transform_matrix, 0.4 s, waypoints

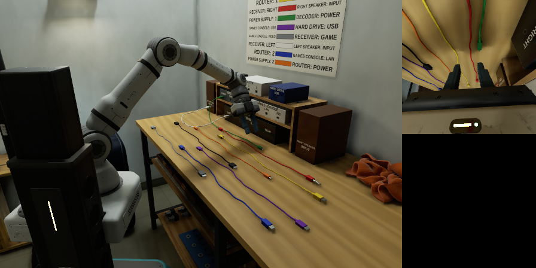R 331 -565 85, -50 -27 -82, 45 -89 2, 34. Base. Camera -763 -423 491, 93 6 -36, 5 -100 -3
matrix: 0.740 0.449 -0.501 0.331 0.360 -0.894 -0.268 -0.565 -0.568 0.018 -0.823 0.085; gripper: 0.034
base: 0.000 0.000 0.000

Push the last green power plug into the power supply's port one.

matrix: 0.755 0.401 -0.519 0.324 0.325 -0.916 -0.235 -0.584 -0.570 0.009 -0.822 0.072
